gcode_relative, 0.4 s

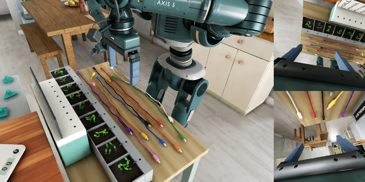R 292 -346 145, 1 -77 -64, 100 2 0, 110. L 485 246 373, 0 0 -100, 0 -100 0, 110. Base. Camera 727 670 673, -45 -65 -61, -82 57 0

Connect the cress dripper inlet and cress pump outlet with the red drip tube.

T1 G91 G1 X-0.5 Y-0.2 Z-1.8 A0.0 B0.0 C0.0 S70.0
T2 G91 G1 X-5.4 Y-1.3 Z-9.0 A1.2 B1.0 C-2.5 S70.0
